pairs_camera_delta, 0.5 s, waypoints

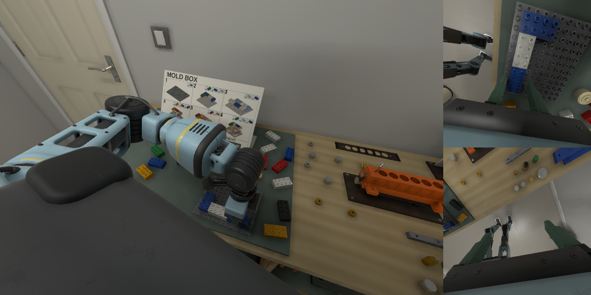R 445 166 162, 0 70 71, 84 39 -38, 110. L 49 193 519, 0 71 71, 38 -65 66, 41. Base. Head 33 45. Camera 565, 0 -71 -71

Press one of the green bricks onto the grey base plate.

R: position x=+0 y=+0 z=+0 | L: position x=-147 y=-106 z=+81 rotation rx=-0.1 ry=+7.8 rz=+7.8 | base forward=+0 left=+0 turn_left=+0.0
